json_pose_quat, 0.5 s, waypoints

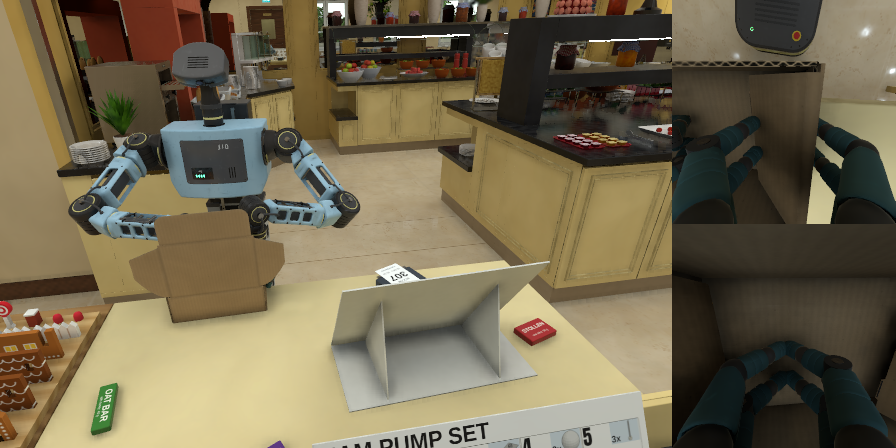R 424 -6 817, -1 8 -100, -14 99 8, 0, tips 18 -3 129, 19 6 130, -19 7 131, -19 -2 130. L 388 142 845, 1 -8 -100, -14 99 -8, 48, tips 18 32 132, 19 -32 132, -19 -32 131, -19 32 131. Base. Camera 1369 351 1491, -90 2 -44, 4 100 -3
{"right": {"position": [0.424, -0.006, 0.817], "rotation": [0.001, 0.070, -0.997, -0.040], "gripper": 0.000, "thumb": [0.018, -0.003, 0.129], "index": [0.019, 0.006, 0.130], "middle": [-0.019, 0.007, 0.131], "ring": [-0.019, -0.002, 0.130]}, "left": {"position": [0.388, 0.142, 0.845], "rotation": [0.003, -0.072, 0.997, -0.041], "gripper": 0.048, "thumb": [0.018, 0.032, 0.132], "index": [0.019, -0.032, 0.132], "middle": [-0.019, -0.032, 0.131], "ring": [-0.019, 0.032, 0.131]}, "base": [0.000, 0.000, 0.000]}

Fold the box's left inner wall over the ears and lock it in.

{"right": {"position": [0.425, -0.007, 0.807], "rotation": [0.001, 0.071, -0.997, -0.035], "thumb": [0.018, 0.016, 0.117], "index": [0.019, -0.026, 0.108], "middle": [-0.019, -0.024, 0.109], "ring": [-0.019, 0.028, 0.108]}, "left": {"position": [0.388, 0.142, 0.832], "rotation": [0.002, -0.072, 0.997, -0.029], "gripper": 0.046, "thumb": [0.019, 0.031, 0.131], "index": [0.019, -0.030, 0.131], "middle": [-0.019, -0.031, 0.131], "ring": [-0.019, 0.029, 0.131]}}
